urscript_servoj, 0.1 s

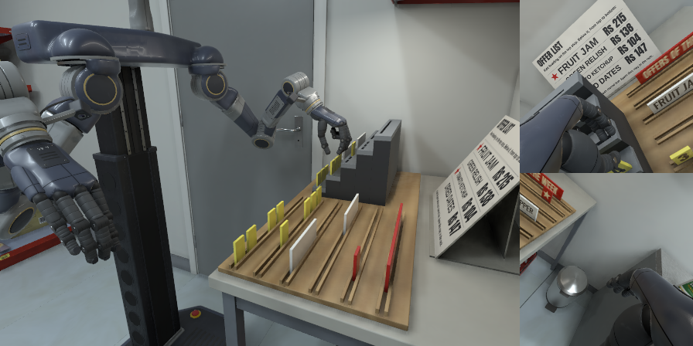R joints 105 45 -52 121 65 -101 -10, 320 -422 176, 0 0 -100, 100 0 0, 96, tips 15 -12 123, 21 106 124, 4 106 125, -13 107 122, -28 104 102. L joints 61 50 -61 115 37 -89 25, 498 258 171, 10 -1 -99, -99 1 -10, 21, tips 15 -29 125, 23 -64 125, 6 -65 125, -10 -40 65, -21 -39 58. Torso joints 615. Base. Camera 729 -638 378, -46 84 -29, 88 47 -3
servoj([1.8277, 0.7854, -0.9119, 2.1158, 1.1337, -1.7682, -0.1794]) # right
rq_move(0) # right
set_thumb([0.015, -0.012, 0.123]) # right
set_index([0.021, 0.106, 0.124]) # right
set_middle([0.004, 0.106, 0.125]) # right
set_ring([-0.013, 0.107, 0.122]) # right
set_little([-0.028, 0.104, 0.102]) # right
servoj([1.0592, 0.8756, -1.0659, 2.0001, 0.6478, -1.5476, 0.4333]) # left
rq_move(200) # left
set_thumb([0.015, -0.029, 0.125]) # left
set_index([0.023, -0.064, 0.125]) # left
set_middle([0.006, -0.065, 0.125]) # left
set_ring([-0.010, -0.040, 0.065]) # left
set_little([-0.021, -0.039, 0.058]) # left
set_torso([0.615])
set_base([0.000, 0.000, 0.0000])

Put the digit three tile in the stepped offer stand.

servoj([1.8300, 0.7810, -0.9148, 2.1161, 1.1308, -1.7666, -0.1825]) # right
servoj([0.9993, 0.7983, -1.1759, 2.0588, 0.5033, -1.5591, 0.5481]) # left
rq_move(199) # left
set_index([0.023, -0.065, 0.126]) # left
set_ring([-0.010, -0.040, 0.066]) # left
set_little([-0.021, -0.040, 0.059]) # left
set_torso([0.616])
set_base([0.000, 0.000, -0.0002])
